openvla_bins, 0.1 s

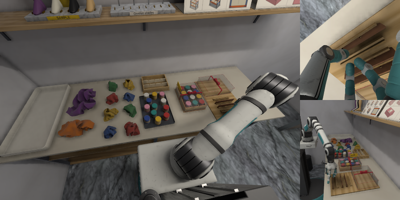R 706 72 876, 4 58 81, -18 -80 58, 16, tips 0 -16 146, 113 -37 129, 10 13 147, -10 13 147, -113 -37 129. Base. Camera 854, 0 -59 -81

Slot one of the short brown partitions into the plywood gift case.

128 132 134 128 128 128 27 128 128 128 128 128 128 128 128 128 128 128 128 128 128 128 128 128 128
